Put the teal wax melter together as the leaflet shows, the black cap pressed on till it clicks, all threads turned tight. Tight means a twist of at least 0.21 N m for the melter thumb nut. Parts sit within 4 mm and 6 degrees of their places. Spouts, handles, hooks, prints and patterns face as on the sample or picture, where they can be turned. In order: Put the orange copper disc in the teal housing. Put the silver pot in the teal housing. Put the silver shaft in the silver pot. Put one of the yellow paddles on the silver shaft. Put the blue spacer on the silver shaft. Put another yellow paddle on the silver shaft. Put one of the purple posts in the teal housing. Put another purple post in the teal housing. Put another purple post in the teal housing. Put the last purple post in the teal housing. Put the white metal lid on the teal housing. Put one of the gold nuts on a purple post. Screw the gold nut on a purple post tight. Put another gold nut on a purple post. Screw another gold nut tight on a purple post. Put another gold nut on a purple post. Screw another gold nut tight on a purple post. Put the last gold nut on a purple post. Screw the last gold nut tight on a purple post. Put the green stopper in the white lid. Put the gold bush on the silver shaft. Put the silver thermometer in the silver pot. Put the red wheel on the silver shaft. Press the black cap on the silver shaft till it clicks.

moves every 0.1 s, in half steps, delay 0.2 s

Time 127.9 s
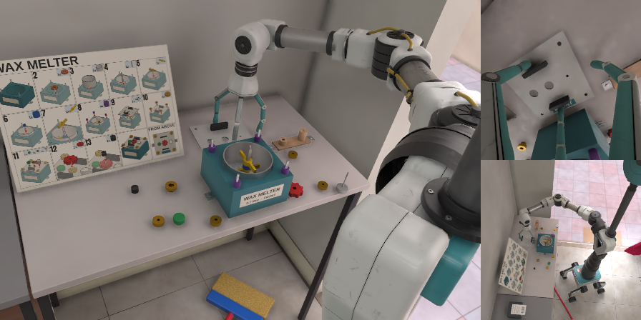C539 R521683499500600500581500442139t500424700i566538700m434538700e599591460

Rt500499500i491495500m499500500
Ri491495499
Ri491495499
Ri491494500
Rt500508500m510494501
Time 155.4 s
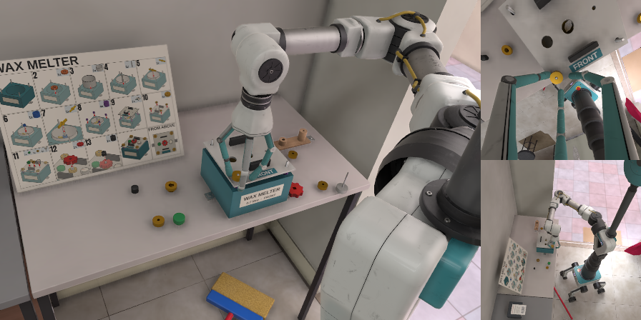C539 R522657422500600500583500445042t500468700i522513699m478513700e603581460

R516498457t500508499
R490498448
R465498451
R448498466
R448498493t500495501
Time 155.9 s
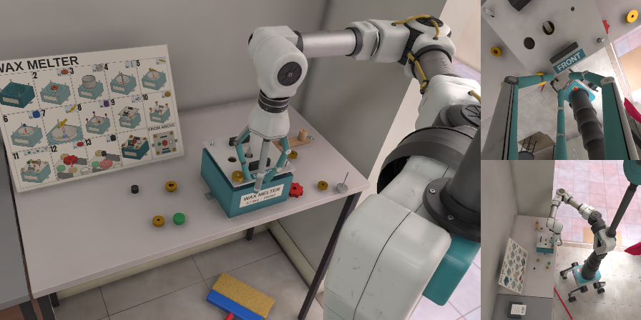C539 R530657419500600500583500444035t500479699i522513699m478513700e607582459

R457498519t500492502e481496501
R472498540t500492502e507494500
R484498549t500493502
R492498540
Rt500499500
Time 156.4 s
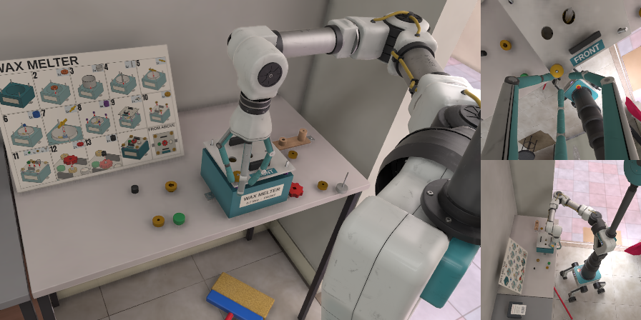C539 R520657418500600500583500444037t500476699i522513699m478513700e598581460

Rt500502499
Rt500503499
hold
hold
R499498496500486500500i499500500
R499496496500468500500
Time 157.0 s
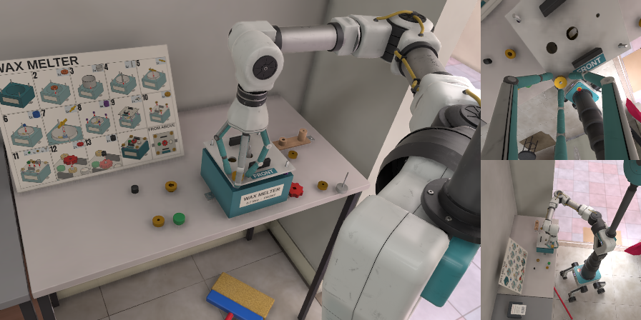C539 R520657423500600500583500444038t500474700i522513699m478513700e600581460

R500496497500430500500
R500496497500398500500
R500498497500374500500e510500500
R500498497500364500500
R500498497500358500500
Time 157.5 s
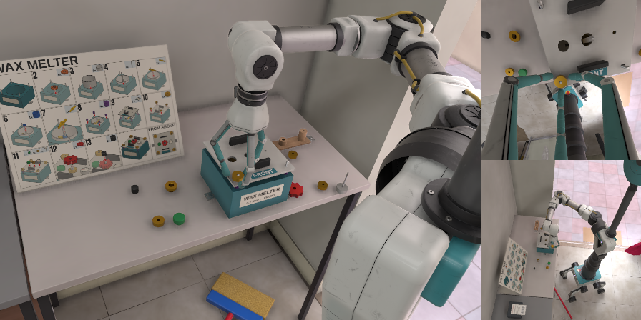C539 R520657423500600500598500482037t500475699i520513699m478513700e600582460

R500498497500358500500
R500498497500358500500e510498500
R500498497500358500500
R499498498500358500500
R499498498500358500500
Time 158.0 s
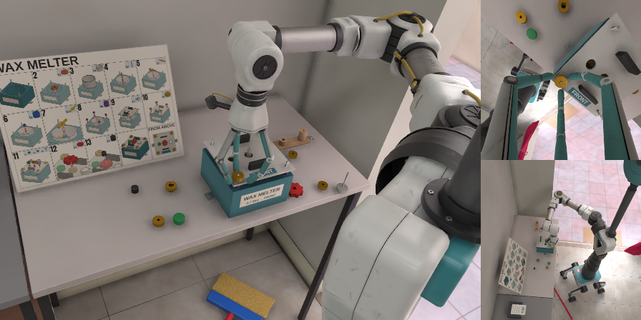C539 R520657423500600500568500573037t500475699i521513699m478513700e600582460

R499498498500358500500e507500500
R499498498500358500500
R500498497500358500500
R500498497500358500500
R499498498500358500500e507498500
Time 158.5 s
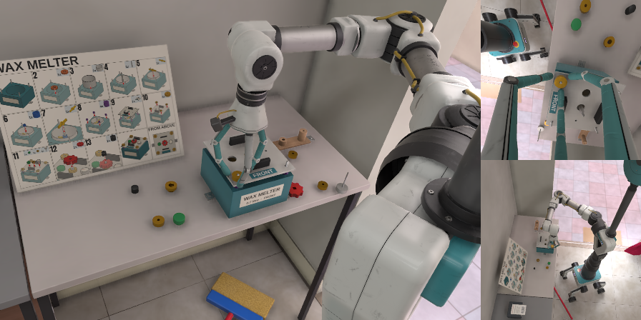C539 R519657423500600500483500599037t500475699i521513699m478513700e600581460

R499498498500366500500t500503500i498498500m502499500
R499496496500404500500t500505500i497497500m504497500
Rt500505500i496497500
Rt500505500i496498500m504498500
R500498497t500505500i496498500m504498500
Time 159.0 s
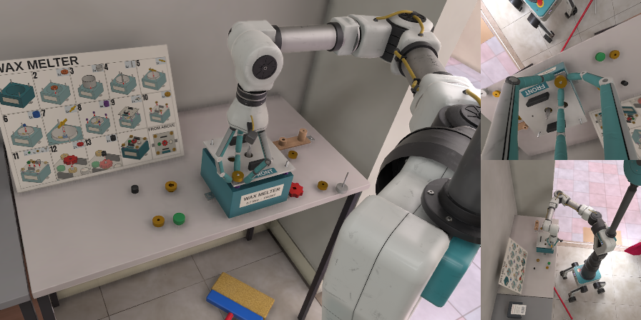C539 R519657423500600500409500541030t500479699i519511699m481511699e600581460

Rt500501500i496498500m504498500
Rt500503499i497498499m503498499
Rt500510497i489493496m512493496
Rt500517494i481489492m519489492
Rt500519493i478487490m522488490
Rm522488491
R499498498500506500500t500517494i479487491
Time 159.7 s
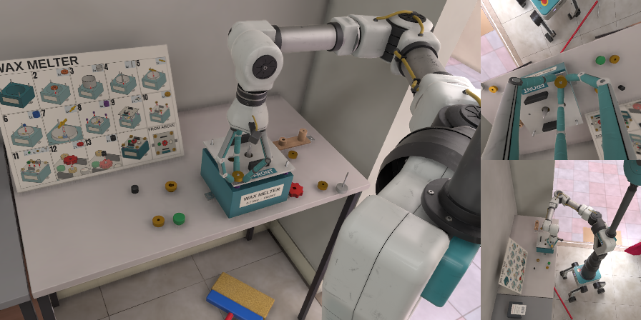C539 R519657423500600500407500537023t500482699i515509699m484509699e600581460

R499498498500520500500m521488491
R499496498500546500500
R500496497500580500500
R500496497500606500500e506498498
R500498497500620500500
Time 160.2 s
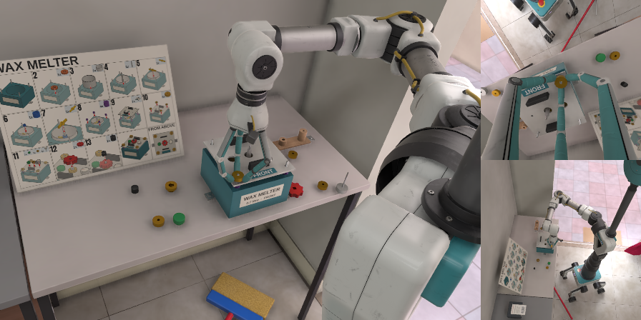C539 R519657423500600500411500546021t500483699i516508699m486509699e600581460

R500498497500626500500i477489491m519486492
R500498497500626500500
R500496497500628500500e510500500
R500496497500628500500
R500496497502628499500
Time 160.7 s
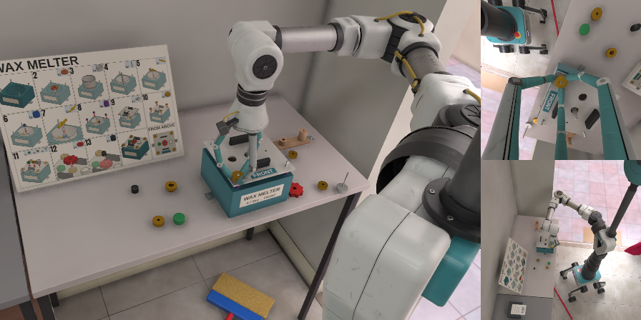C539 R519657423500600499473501596021t500483699i515508699m486509699e600582460

R500496497502628499500
R500498497500628500500e506498498
R502496496500628500500
R502496496500626500500
R501496494500626500500
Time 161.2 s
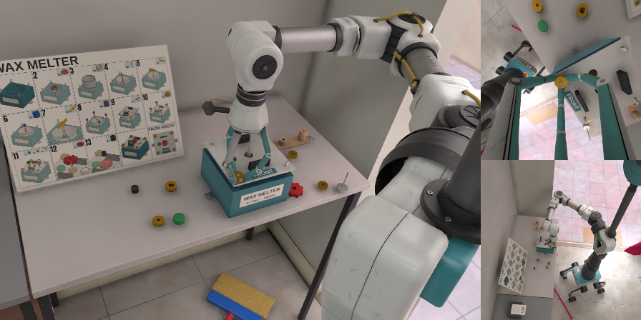C539 R519657423500600500559500580021t500483699i515508699m486509699e600582460

R499496496500620500500i477490491m519485492
R501496494500606500500e504498499
R501496494500590500500
R499496496502574499500
R500496497502566499500
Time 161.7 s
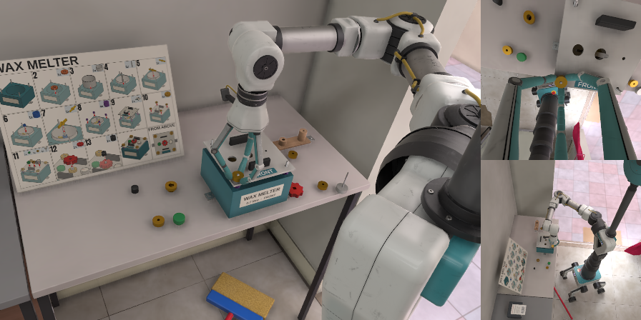C539 R519657423500600500600500507021t500483699i516508699m486509699e600582460

R500496497500560500500
R500496497500552500500i476491491m518484492
R500496497500540500500
R500498497500494500500
Ri475492490m517483491
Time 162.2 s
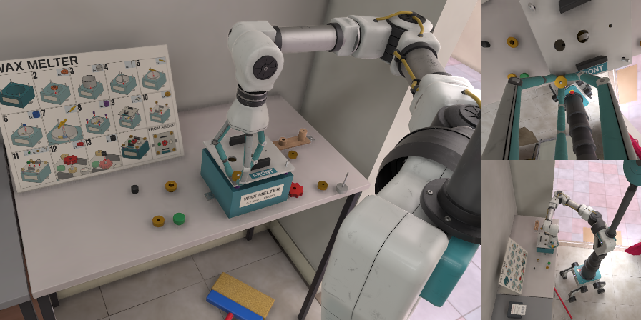C539 R519657423500600500592500460021t500483699i516507699m486509699e600582460

hold
hold
hold
R500496497502508499500t500521492i472488488m524482488
R500494497502516499500t500533485i457479477m539474477
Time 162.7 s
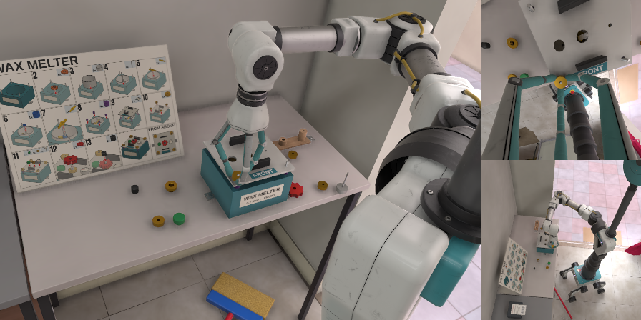C539 R519657423500600500593500462021t500483699i515509699m485508699e600582460

R500494497502520499500t500538482i452476472m544471472
R502494496500520500500m544470472
R502494496500518500500i451476471m544469471
R502494496500516500500
R502494496500514500500
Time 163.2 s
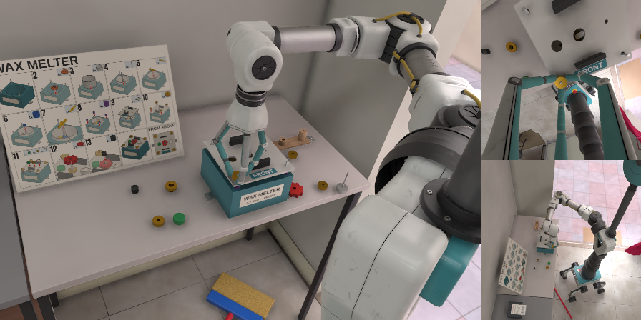C539 R519657423500600500590500456020t500484698i515508699m486509699e599582460

R502494496500514500500
R502494496500514500500i450477471m543468472
R502494496500514500500
R502494496500514500500
R502494496500514500500
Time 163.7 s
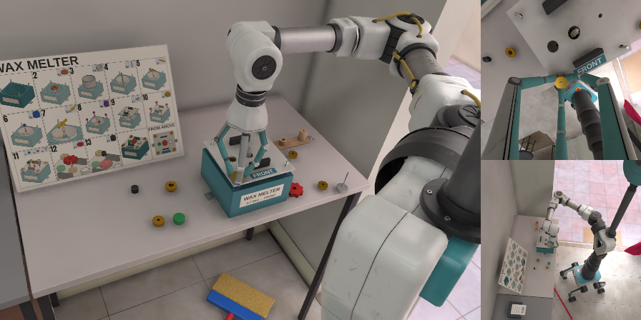C539 R519657423500600500584500446020t500484698i515507698m487509698e599582460

R502494496501514502500i449478471m542467472
R502494496501514502500
R502494496500514500500
R502494496500514500500
R502494496502514499500
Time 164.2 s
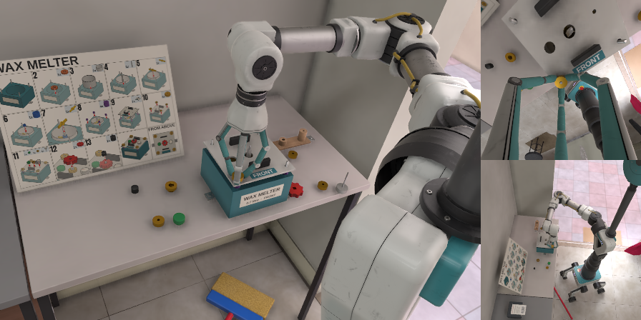C539 R519657423500600500579500438020t500484698i515507698m487509698e600582460

R502494496502514499500
R502494496500514500500t501537484i449479471m542466472
R502494496500514500500
R502494496500514500500
R502494496500514500500e510494500
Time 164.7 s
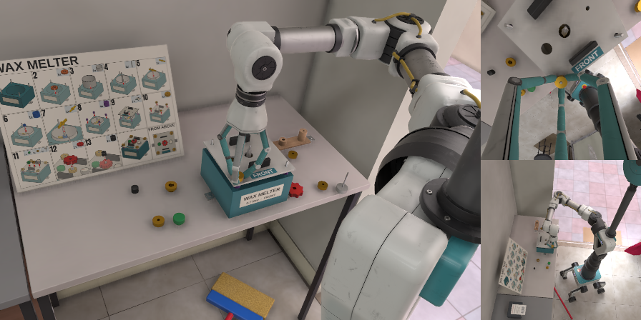C539 R519657423500600500573500431020t500484698i515507698m487509698e599582460

R502494496500514500500
R502494496500516500500t501537483i448480470m541465471
R502494496500516500500
R502494496500514500500
R502494496500514500500
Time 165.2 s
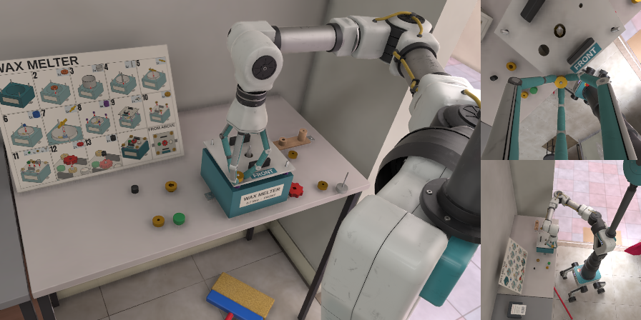C539 R519657423500600500566500425020t500484698i515507698m486509698e600582460

R502494496500514500500
R502494496500516500500
R502494496502516499500
R502494496502516499500
R502494496500514500500
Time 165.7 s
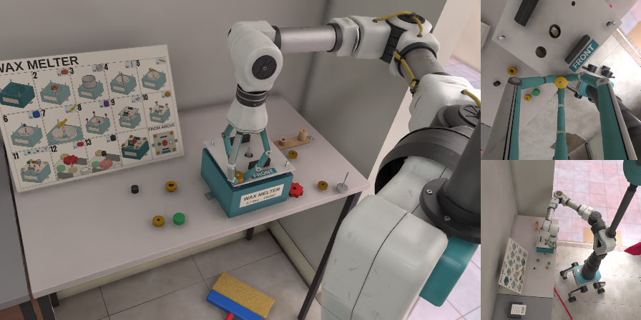C539 R519657423500600500559500419020t500484698i515508698m486509698e600582460

R502494496500514500500t501537484i448481470m541465471
R502494496500514500500
hold
hold
hold
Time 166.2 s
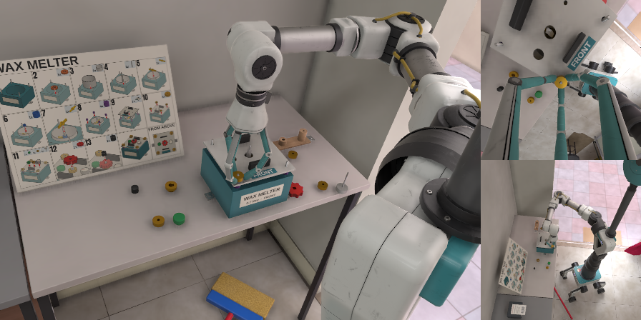C539 R519657423500600500551500414020t500484698i515508698m486509698e599582460

hold
R502494496500508500500
R502494496500510500500
R502494496500514500500t501536484m541464471
R502494496500514500500
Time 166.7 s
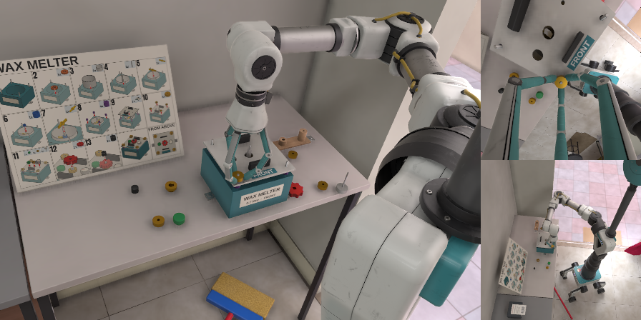C539 R519657423500600500549500413020t500484698i515508698m486509698e599582460

R502494496500514500500
R502494496500514500500t501536484i447482470m541463471
R502494496500514500500t501536484
R502494496500514500500t501536484
R502494496500514500500t501536484
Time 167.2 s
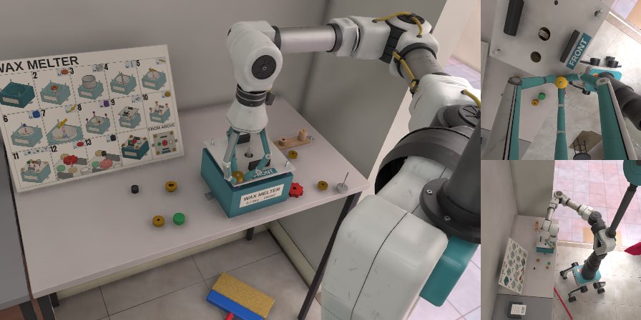C539 R519657423500600500542500409020t500484698i515508698m486509698e599582460

R502494496502514499500t501536484m540463471
Rt501536484
R502494496500508500500t501536484i447483470
Rt501536484
R502494496t501536485m540462471
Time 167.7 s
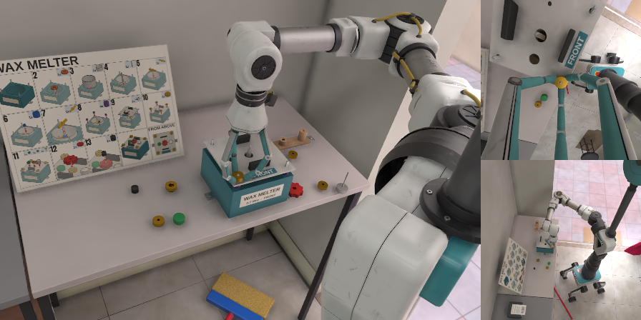C539 R519657423501600500535500406020t500484698i515508698m486509698e599582460

Rt501536485
Rt501536485
R502494496502498499500t501519493i472489488m523481488
R502494496502488499500t500500499i500500501m500500501
R502494496500484500500t500499500i501501500m499500500
Rt500499500m499500500
Rt500499500i501502499m499500499
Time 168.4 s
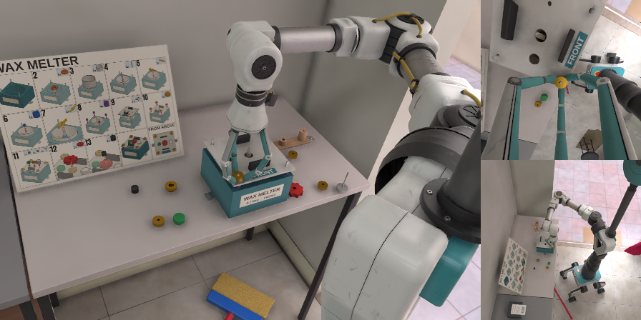C539 R519657423501600500536500407022t500482698i516507699m486510699e599582460

Rt500499500i502501500m499501500
Rt500495500i504503500m495502499
Rt500495500i504503500m495502500
Rt500497501i503503501
R498494497t500499501
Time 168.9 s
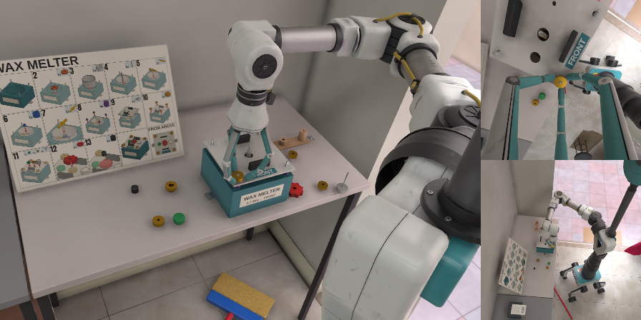C539 R520657423500600500541499409028t500479699i518509699m483511699e600582460

R488472494503502500500
R475452489503506500500t500499500i501500500m499500500e480476502
R442458478500512500500
R409484467500518500500
R387522460500522500500
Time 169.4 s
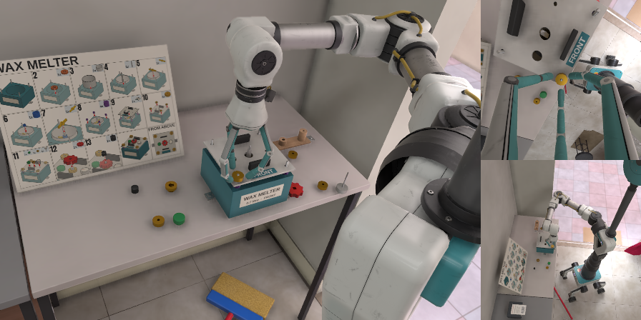C539 R518654423500600500540500408038t500475700i522513700m479513699e598581460

R382550459500522500500
R387570460500522500500
R394580463501522502500
R399586462501522502500e402538474
R404586466501522502500e409542470
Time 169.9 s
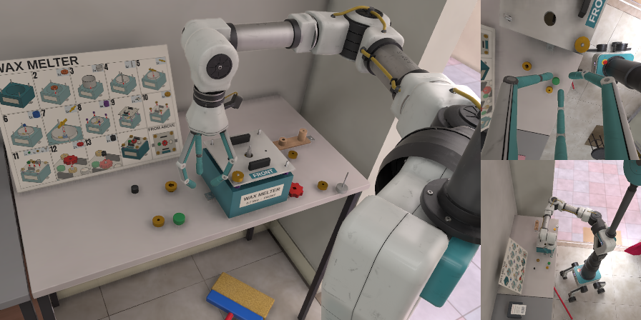C539 R497658416501600500527500404039t500474699i523513700m478513699e574582459

R420580471501518502500e425540471
R442568478501514502500
R467546485
hold
R495506496500502503500
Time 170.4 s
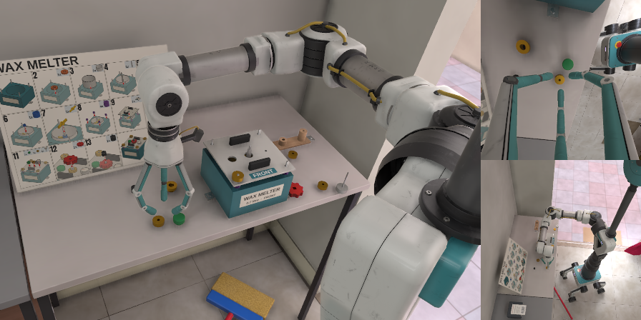C539 R479675410502600500513500401039t500474699i523513700m478513699e555590453

hold
hold
hold
R502512496
R502526496
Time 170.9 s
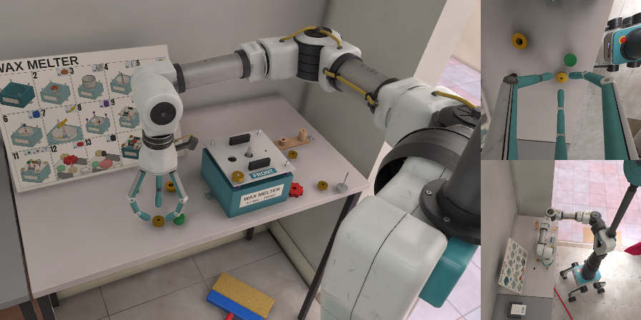C539 R477678409500600500511500401039t500474699i523513700m478513699e553592452

R504534495
R502532496
R502522496
hold
hold
